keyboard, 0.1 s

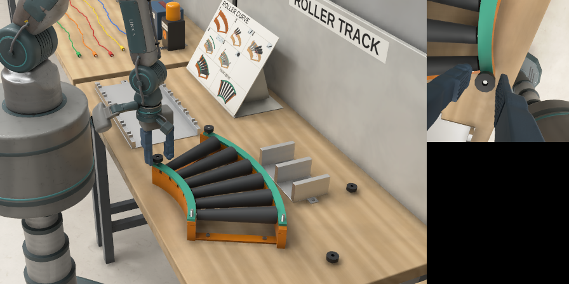R -146 900 1367, 0 100 1, -90 0 -44, 41. Base. Camera 1838, 1 52 85, 100 -3 0

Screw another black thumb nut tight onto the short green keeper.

> d2 w1 q4
